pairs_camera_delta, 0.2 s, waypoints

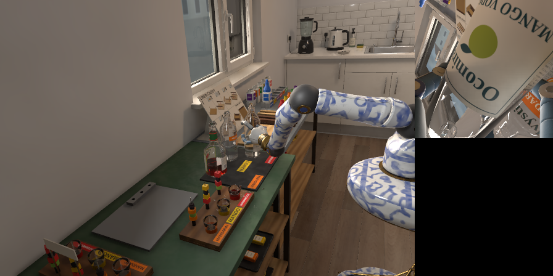R 200 -46 1477, -33 -35 88, -94 23 -26, 77, tips 0 -55 150, 33 28 147, -32 26 146. Base. Camera 707, -9 -92 -39

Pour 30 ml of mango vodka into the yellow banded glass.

position x=-1 y=-8 z=-23 rotation rx=+0.0 ry=-0.5 rz=+0.2 grip=-15 thumb thumb_x=+0 thumb_y=+35 thumb_z=-5 index index_x=-12 index_y=-26 index_z=-6 middle middle_x=+5 middle_y=-23 middle_z=-4
